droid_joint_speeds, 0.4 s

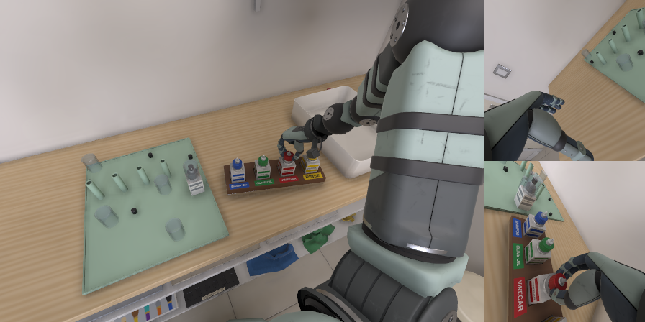R joints 151 23 -43 116 -35 -6 -49, 429 -413 105, -2 1 -100, 98 22 -2, 21, tips 12 23 104, 21 56 105, 6 56 105, -8 34 50. L joints 158 -8 -42 124 -39 -5 -15, 457 325 204, 0 0 -100, -100 0 0, 81, tips 13 10 103, 18 -89 104, 3 -89 105, -11 -90 102. Torso joints 667. Base. Head -33 48. Camera 119 -44 598, 56 -36 -75, -54 -84 0

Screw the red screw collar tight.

[-0.10, -0.67, 0.47, 0.44, 1.17, 0.76, 2.30, 0.92, 0.000, 0.000, 0.000, 0.000, 0.000, 0.000, 0.000, 0.000, 0.000, 0.000, 0.002, -0.003, 0.00, 0.00, 0.00, 0.01, 0.00, 0.01, 0.00, 0.00, 0.000, 0.000, 0.000, 0.000, 0.000, 0.000, 0.000, 0.000, 0.000, 0.000, 0.000, 0.000, 0.003, 0.000, 0.000, 0.000, 0.00, 0.00]
